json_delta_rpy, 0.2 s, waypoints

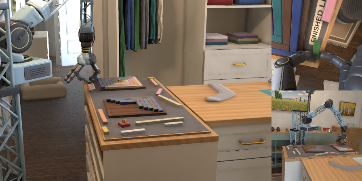R 681 185 23, 0 0 -100, -89 46 0, 20, tips 0 -23 158, 30 125 157, 0 21 160, -30 125 157. Base. Camera -916 -1480 575, 75 60 -26, 63 -78 0

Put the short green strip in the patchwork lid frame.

{"arm": {"position": {"x": 0.3, "y": 0.0, "z": -0.2}, "grip": 0.09, "thumb": {"thumb_x": 0.0, "thumb_y": 5.0, "thumb_z": 0.0}, "index": {"index_x": 0.0, "index_y": -0.7, "index_z": 0.5}, "middle": {"middle_x": 0.0, "middle_y": -5.0, "middle_z": 0.0}, "ring": {"ring_x": 0.0, "ring_y": 0.5, "ring_z": -0.1}}}
